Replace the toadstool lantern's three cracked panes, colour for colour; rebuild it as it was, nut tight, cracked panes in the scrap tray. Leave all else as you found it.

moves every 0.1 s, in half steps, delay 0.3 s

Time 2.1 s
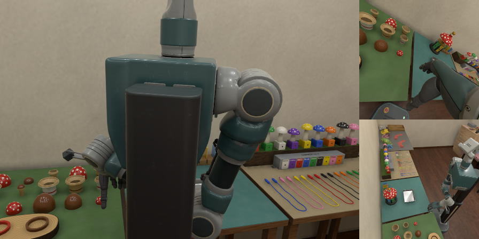C516 R451623445500600500512500599096t515488623i521606624m504606625r487607622l472604602e523608403

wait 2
Ri501500500r500489501l500498501
Ri502500500m501500500r500458494l502476507
Ri502500500m502500500r502437467l506446496
Rm502500500r503450448l507439468
Rr502478457l505462455
Rl501489465
Rl500501487
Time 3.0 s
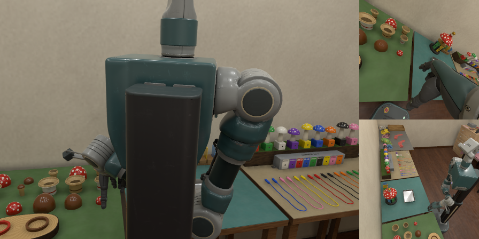C516 R451623445500600500512500599096t515488623i523605624m505606625r488561613l474576609e523608403

Rr500500498l501500496
R500494500r500500498l501500498
R500480500r500500498e500482500
R499462498r500500498e500464500
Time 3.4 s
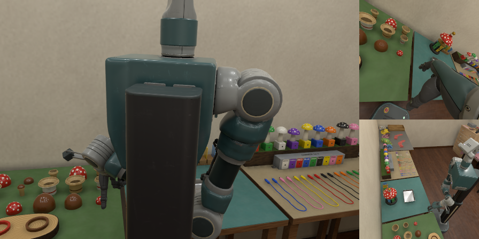C516 R451622445500600500512500599096t515488623i523606624m506606625r490540570l478538564e523608403

R499452498l500501499e500452500
R499452498e500454500
R500458500r500501499l500501499e502456499
R500472500e504466498
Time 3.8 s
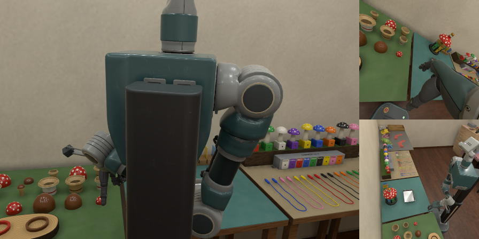C516 R451618445500600500512500599096t515488623i523606624m506606625r490539568l479538561e523605403

hold
hold
hold
hold
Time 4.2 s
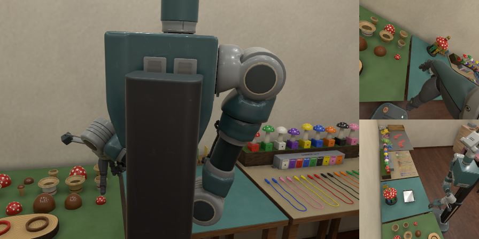C516 R451610445500600500512500599096t515488623i523606624m506606625r490540567l479539560e523596403

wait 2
R499500498500498500500
R497502499499496498500e502498510
R496506500497494499500e503498518
R494508500495492498500e504498526
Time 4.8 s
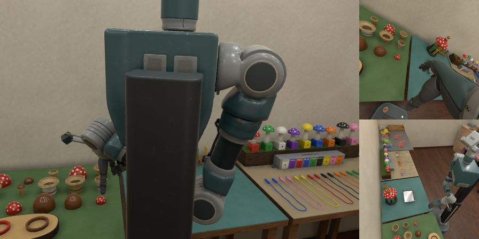C516 R451610445500600500512500599096t515488623i523606624m506606625r490540566l479539560e523596403

R494512500494488496500e507496534
R494514502493484494500e508494542
R494518502491482493500e511492547
R496518502490480491500e511490554
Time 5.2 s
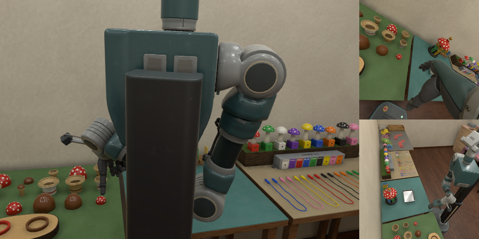C516 R451611445501600498508502600096t515488623i523606624m506606625r490540566l479539560e524596406

R502520504489480489500e514484561
R507522506486480486500e514480568
R514524507485478484500e517476573
R519522510484478481500e516470578
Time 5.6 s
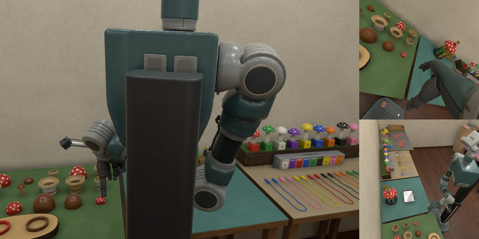C516 R450614445507600493496508600096t515488623i523606624m506606625r490540566l479539560e526594415

R529522512482478477500e518462581
R537518517479482476500e519454583
R548516523478484472500e521448584
R560510530479488470500e522440586
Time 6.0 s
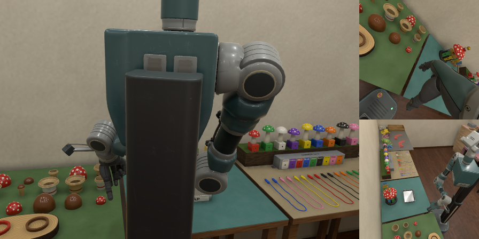C516 R453619447520597485483518597096t515488623i523606624m506606625r490540566l479539560e529589430

R575506541479494465500e525430587
R589500554483502464500e531420587
R601490573489514461500e536412583
R615482591496526463500e542404576
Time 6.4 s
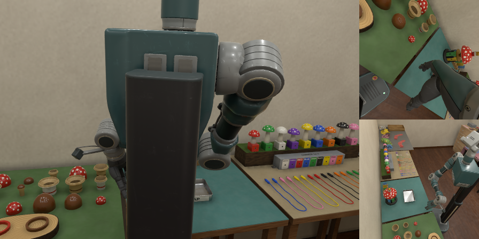C516 R463622451540588475477536591096t515488623i523606624m506606625r490540566l479539560e533579447

R628470608505538464500e548396569
R640456620515548464500e555388562
R648440630525558466500e558384552
R653422632531564470500e560380541
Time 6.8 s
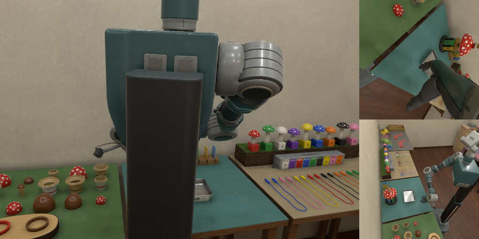C516 R484620466558573464496547588096t515488623i523606624m506606625r490540566l479539560e540562464

R653404628537566474500e561380527
R651388616541566479500e559376517
R647376602543566483500e555376508
R641366587543566485500
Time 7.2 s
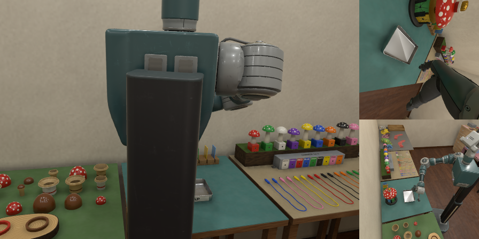C516 R514609491558566451540530587096t515488623i523606624m506606625r490540566l479539560e552539474

R633358573545566488500e550384484
R625356557545564493500e541384479
R615354544543560495500e536388472
R606360528542558498500e540410464
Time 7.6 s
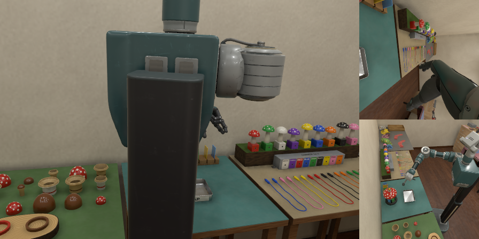C516 R544585513542574448578500562096t515488623i523606624m506606625r490540566l479539560e565515476

R598362518541554501500e534416462
R589370507539550501500e531424459
R578380501536546503500e527434459
R569390494535542505500e525444462
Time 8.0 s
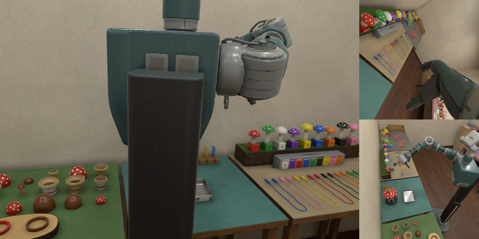C516 R567556523523588459597484521096t515488623i523606624m506606625r490540566l479539560e574492470

R560402489530538505500e522454463
R552412485526534507500e518460465
R543426485524528505500e514466471
R535438486519524505500e513474473
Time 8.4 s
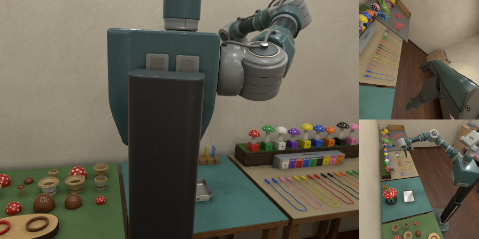C516 R584532525510597478598487483096t515488623i523606624m506606625r490540566l479539560e580478461

R527450487515518505500e510482481
R519462488512514504500e507488486
R511476491509510501500e504492490
R504488494
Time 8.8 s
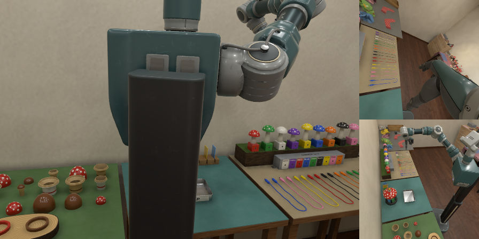C516 R594517523502600494592496462096t515488623i523606624m506606625r490540566l479539560e584470453

R498494496
R497498497
hold
hold
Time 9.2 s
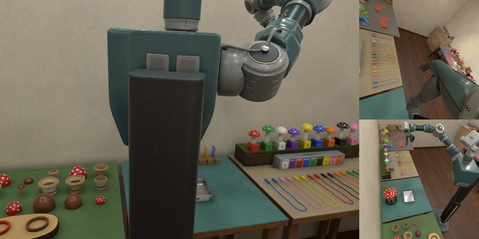C516 R597511522500600500589500455096t515488623i523606624m506606625r490540566l479539560e585467451

hold
hold
R493498494
hold
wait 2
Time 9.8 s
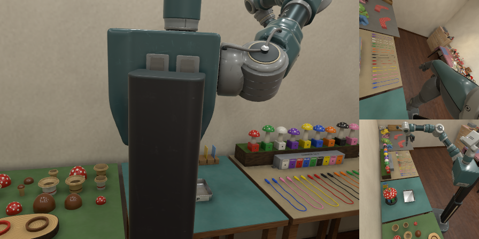C516 R597511522500600500589500455096t515488623i523606624m506606625r490540566l479539560e585467451

B500500501
B500497506
B501493516
B502488528
B503483539
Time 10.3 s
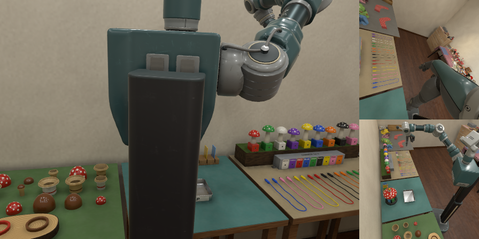C516 R597511522500600500589500455096t515488623i523606624m506606625r490540566l479539560e585467450

R497500499 B504478548
B505474557
B506471565
B507469573
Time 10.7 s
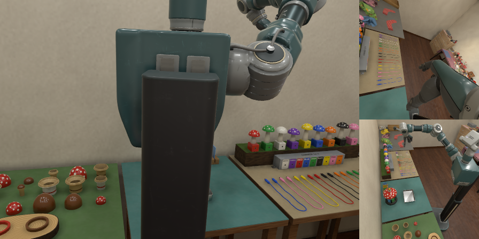C516 R590511530500600500593500462096t515488623i523606624m506606625r490540566l479539560e585467456

B507466578
B508465582
B508463585
B509463586
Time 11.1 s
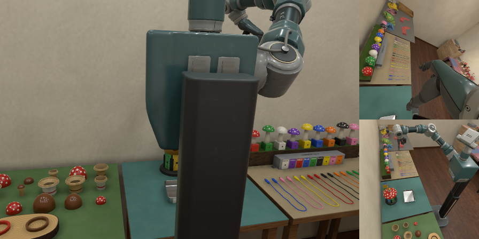C516 R573511545500600500598500480096t515488623i523606624m506606625r490540566l479539560e582467471

B508463586
B508464583
B507465580
B507467575
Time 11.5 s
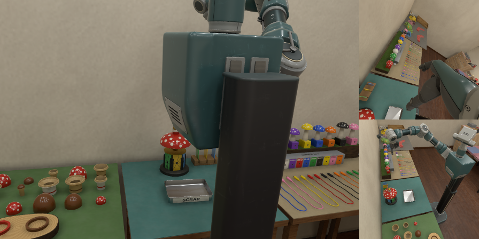C516 R548511560500600500600500504096t515488623i523606624m506606625r490540566l479539560e574467490

B506470569
B505474561
B504478552
B504482542
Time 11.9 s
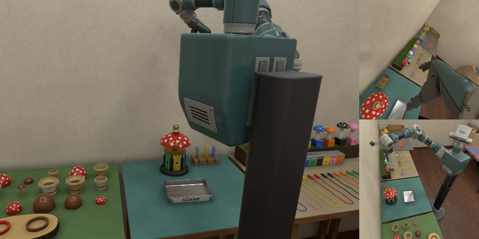C516 R524511567500600500597500524096t515488623i523606624m506606625r490540566l479539560e562467506

B503486532
B502490521
B500495511
hold
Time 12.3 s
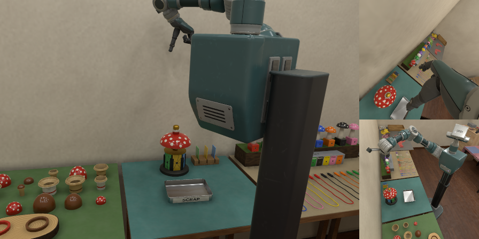C516 R504511570500600500592500540096t515488623i523606624m506606625r490540566l479539560e552467515

hold
hold
hold
hold
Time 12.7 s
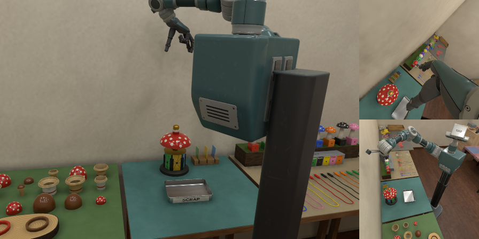C516 R501511570500600500591500542096t515488623i523606624m506606625r490540566l479539560e550467517

hold
hold
hold
R500500496
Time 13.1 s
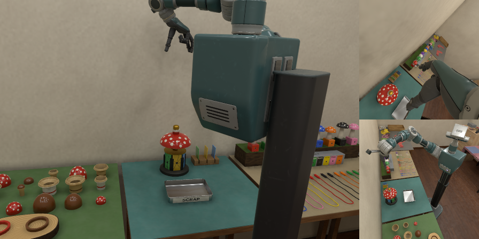C516 R501511570500600500591500542096t515488623i523606624m506606625r490540566l479539560e550467517

R500506496e496510502
R500514496e496518502
R500522496e496528502
R500528496e496536502
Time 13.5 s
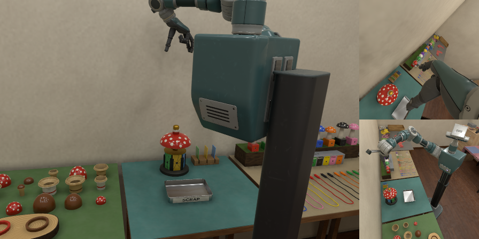C516 R501511570500600500591500542096t515488623i523606624m506606625r490540566l479539560e550467517

R500538496e496544502
R500546496e496548502
R500554496e497552503
R500554496e497552503
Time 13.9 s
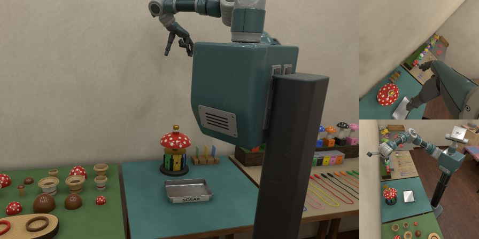C516 R501517570500600500591500542096t515488623i523606624m506606625r490540566l479539560e550471517

R500550496e497552503
R500544496e496550502
R500542496e496550502
R500542496e496548502
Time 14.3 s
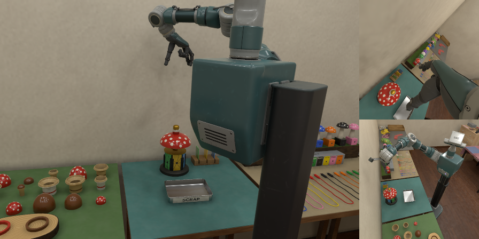C516 R501528570500600500591500542096t515488623i523606624m506606625r490540566l479539560e550481518

R500540496e496546502
R500540496e496546502
R500542496e496546502
R500542496e496546502
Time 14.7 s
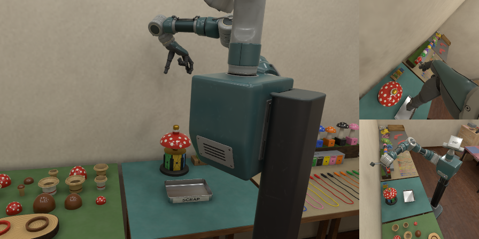C516 R501537570500600500591500542096t515488623i523606624m506606625r490540566l479539560e550490518

R500540496e496546502
R500538496e496546502
R500540496e496546502
R501544497e496546502
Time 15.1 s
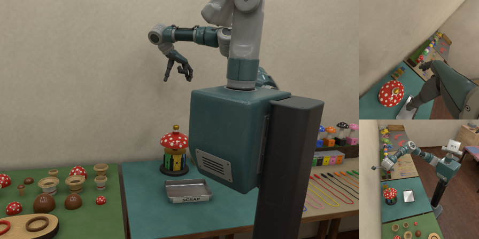C516 R501545570500600500591500542096t515488623i523606624m506606625r490540566l479539560e550499518

R501544497e496546502
R500540496e496546502
R500538496e496546500
R500542496e496548502
